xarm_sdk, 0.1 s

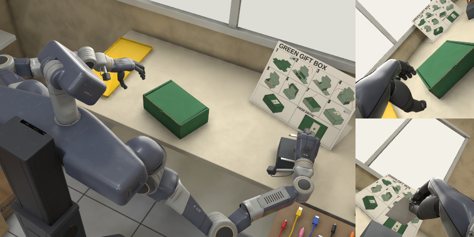R 618 -505 189, 83 26 -50, 48 15 87, 0, tips 15 41 124, 21 52 125, 4 53 125, -12 48 121, -28 49 110. L 541 190 177, 27 -16 -95, -82 49 -31, 68, tips 15 -5 125, 21 -88 125, 4 -88 125, -12 -89 122, -28 -90 109. Base. Camera -460 -661 1263, 60 38 -71, 55 -84 2
right.set_servo_cartesian([617.9, -505.2, 188.9, 119.9, -0.1, 107.8])
right.set_gripper_position(0)
right.move_thumb(15.3, 40.9, 124.0)
right.move_index(21.3, 52.4, 125.4)
right.move_middle(3.8, 52.9, 125.2)
right.move_ring(-12.2, 48.2, 121.4)
right.move_little(-27.8, 49.3, 109.5)
left.set_servo_cartesian([540.7, 189.8, 177.3, -161.9, 0.2, -120.7])
left.set_gripper_position(598)
left.move_thumb(15.0, -5.5, 124.5)
left.move_index(20.8, -88.1, 125.3)
left.move_middle(4.0, -87.9, 125.4)
left.move_ring(-12.1, -88.8, 121.6)
left.move_little(-27.8, -90.4, 108.9)
base.move(0.0, 0.0, 0.0)

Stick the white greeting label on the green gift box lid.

right.set_servo_cartesian([617.8, -505.3, 188.7, 119.9, 0.0, 107.8])
right.move_thumb(15.4, 48.2, 121.7)
right.move_index(20.5, 48.2, 124.2)
right.move_middle(4.0, 50.5, 124.2)
right.move_ring(-12.7, 48.4, 121.7)
right.move_little(-27.9, 49.2, 109.5)
left.set_servo_cartesian([540.7, 189.7, 177.2, -161.8, 0.2, -120.7])
left.set_gripper_position(602)
left.move_thumb(15.1, -5.2, 124.7)
left.move_index(20.7, -87.8, 126.0)
left.move_middle(4.0, -88.1, 125.4)
left.move_ring(-12.1, -89.0, 121.6)
left.move_little(-27.6, -89.7, 109.0)
